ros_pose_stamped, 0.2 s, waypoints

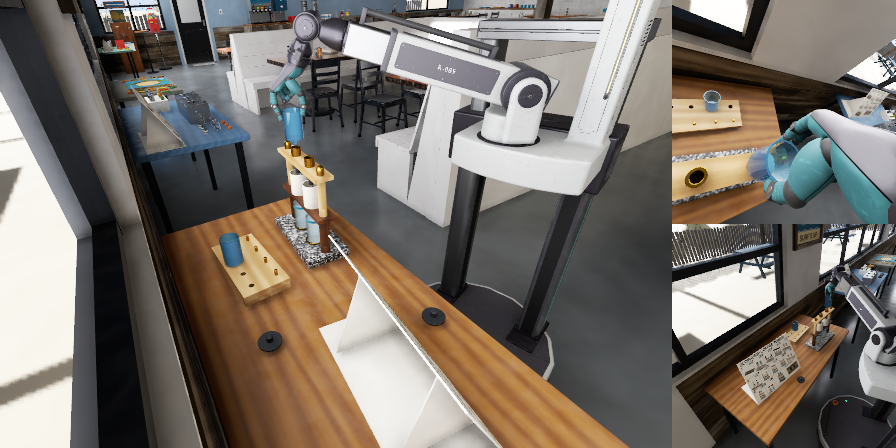R 422 -484 408, -12 17 -98, 50 -84 -21, 50, tips 15 13 122, 24 78 123, 7 78 123, -8 29 65, -17 31 57. Base. Camera 1076 343 683, -59 -60 -53, -69 72 -4
pose: {position: {x: 0.4215, y: -0.4841, z: 0.4082}, orientation: {x: -0.959, y: -0.264, z: 0.035, w: 0.098}}
gripper: {position: 0.0500}
thumb: {thumb_x: 0.0151, thumb_y: 0.0135, thumb_z: 0.1223}
index: {index_x: 0.0241, index_y: 0.0784, index_z: 0.1230}
middle: {middle_x: 0.0066, middle_y: 0.0784, middle_z: 0.1228}
ring: {ring_x: -0.0077, ring_y: 0.0287, ring_z: 0.0645}
little: {little_x: -0.0166, little_y: 0.0308, little_z: 0.0566}
base: {forward: 0.0000, left: 0.0000, turn_left: 0.000}

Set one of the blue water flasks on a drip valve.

pose: {position: {x: 0.4215, y: -0.4839, z: 0.4039}, orientation: {x: -0.959, y: -0.264, z: 0.035, w: 0.098}}
gripper: {position: 0.0352}
thumb: {thumb_x: 0.0160, thumb_y: 0.0307, thumb_z: 0.1192}
index: {index_x: 0.0225, index_y: 0.0671, index_z: 0.1217}
middle: {middle_x: 0.0065, middle_y: 0.0693, middle_z: 0.1209}
ring: {ring_x: -0.0079, ring_y: 0.0287, ring_z: 0.0631}
little: {little_x: -0.0165, little_y: 0.0301, little_z: 0.0582}
base: {forward: 0.0003, left: 0.0001, turn_left: 0.000}
